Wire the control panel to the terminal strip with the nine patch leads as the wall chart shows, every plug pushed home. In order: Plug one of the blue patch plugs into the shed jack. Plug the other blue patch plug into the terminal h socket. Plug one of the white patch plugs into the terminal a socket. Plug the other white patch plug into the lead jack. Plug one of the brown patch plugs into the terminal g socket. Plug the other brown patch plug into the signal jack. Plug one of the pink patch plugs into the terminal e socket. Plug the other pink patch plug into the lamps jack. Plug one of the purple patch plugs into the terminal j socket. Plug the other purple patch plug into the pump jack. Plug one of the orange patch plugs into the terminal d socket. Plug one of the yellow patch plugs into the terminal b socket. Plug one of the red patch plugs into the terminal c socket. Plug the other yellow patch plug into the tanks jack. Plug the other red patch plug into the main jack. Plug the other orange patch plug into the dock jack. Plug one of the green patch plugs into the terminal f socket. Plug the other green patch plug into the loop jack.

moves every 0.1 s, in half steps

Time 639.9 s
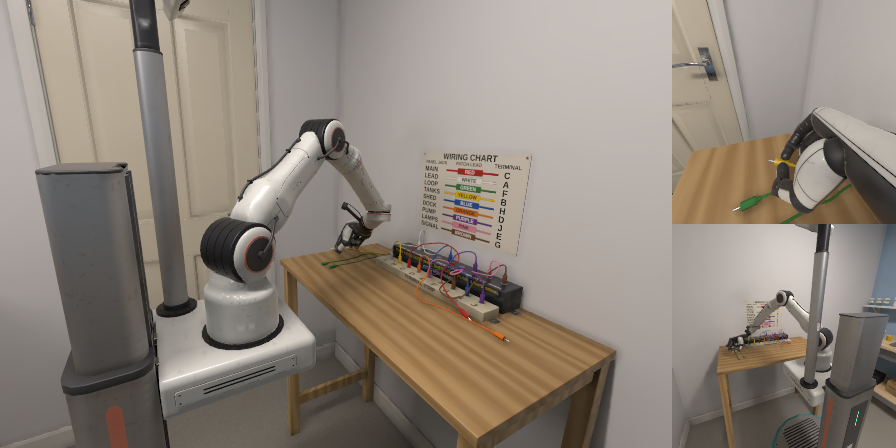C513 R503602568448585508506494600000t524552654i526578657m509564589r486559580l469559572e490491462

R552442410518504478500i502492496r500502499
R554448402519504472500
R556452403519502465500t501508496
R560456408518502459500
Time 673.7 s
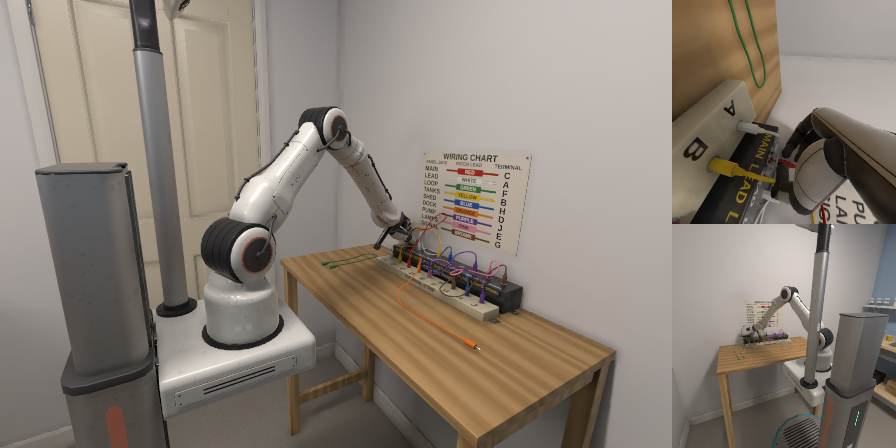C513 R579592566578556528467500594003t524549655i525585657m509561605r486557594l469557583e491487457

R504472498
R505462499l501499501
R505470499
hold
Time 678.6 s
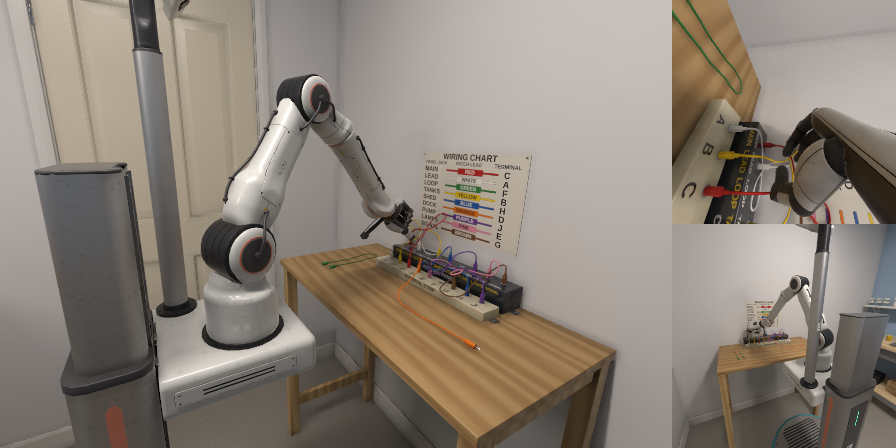C513 R572579544573565522488480597007t525546654i526588656m509562606r486557594l470555584e480472441

R506486417531544530500
R504488423530542527500
R506490424531542526500
R506490429531544526500
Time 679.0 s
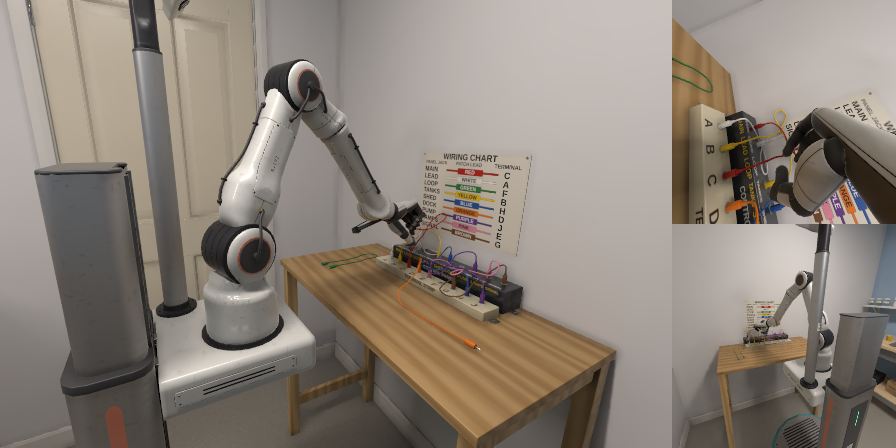C513 R572577528563575518524459588007t525546654i526588656m509562606r486557594l470555584e475467433

R505492430532546524500
R503494429532546521500
R503496429530546520500
R502498434531546519500
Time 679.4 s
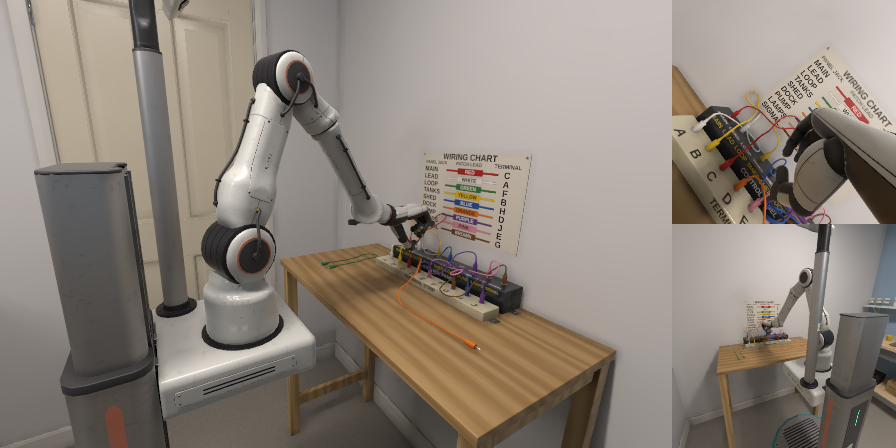C513 R572576513555581519558447562007t525546654i526588656m509562606r486557594l470555584e471465428

R502502434532546517500
R502502434532548517500
R502504434532548517500
R500506434531548514500
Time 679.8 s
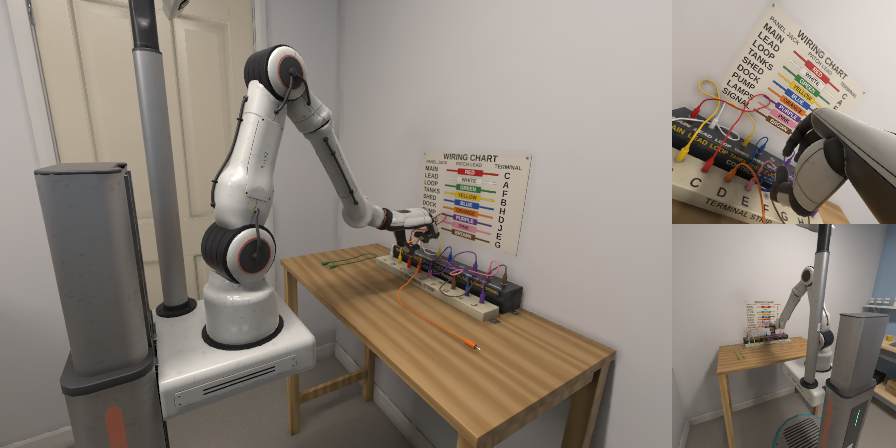C513 R572577499551583522580445524007t525546654i526588656m509562606r486557594l470555584e468463425

R501508436531550511500
R500510437529552510500
R501510436529552510500
R500512437527550509500
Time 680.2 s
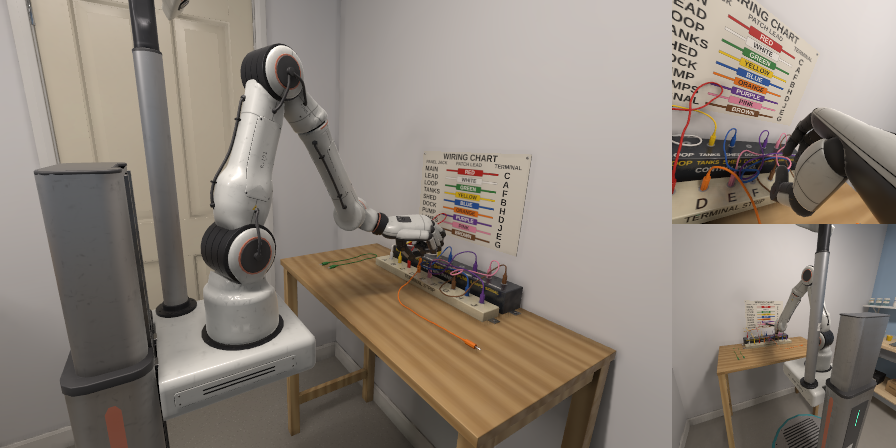C513 R572578486552582523585452481007t525546654i526588656m509562606r486557594l470555584e466463425

R500514437525552508500
R500516437525554508500
R499518439525554506500
R499520439523556504500
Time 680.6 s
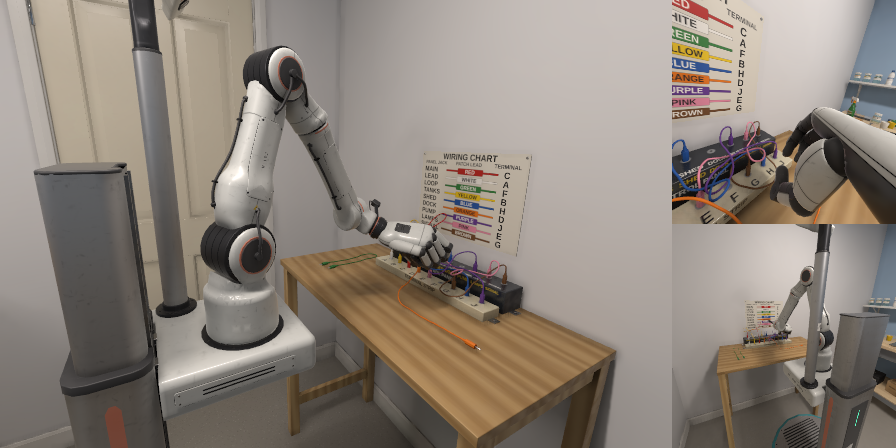C513 R573581472556580520572465441007t525546654i526588656m509562606r486557594l470555584e468464427

R501520440523556504500
R501522440521556503500
R502522438520556502500
R502524438519556504500
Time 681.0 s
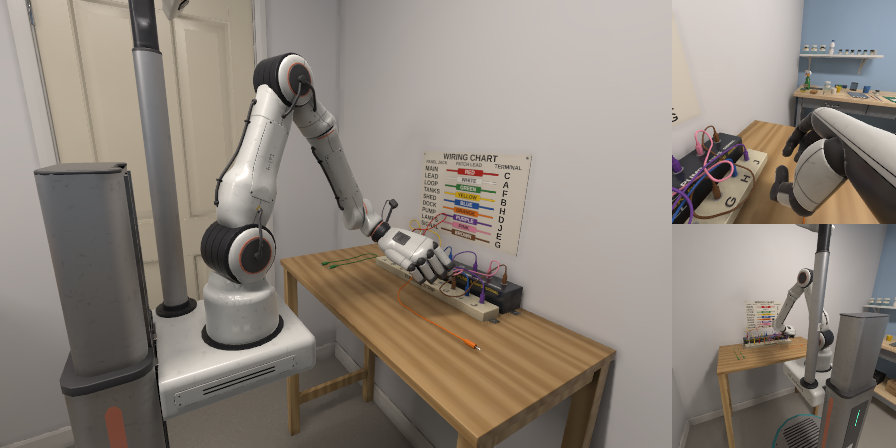C513 R573586459560579510542479412007t525546654i526588656m509562606r486557594l470555584e472466431

R503524437519558504500
R503526437517560503500
R503528437515558502500
R506530431513558501500
